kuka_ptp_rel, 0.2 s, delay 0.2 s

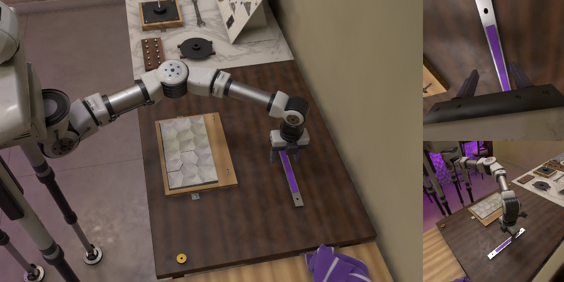R joints -16 98 101 57 77 85 -118, 889 -141 56, -1 -1 -100, 98 -21 -1, 66. Torso joints 635. Base. Camera 413 -822 1154, 20 59 -78, 95 -31 0

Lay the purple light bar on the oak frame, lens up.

PTP_REL {A1 0.09, A2 -0.12, A3 0.12, A4 -0.07, A5 0.11, A6 -0.11, A7 -0.23}
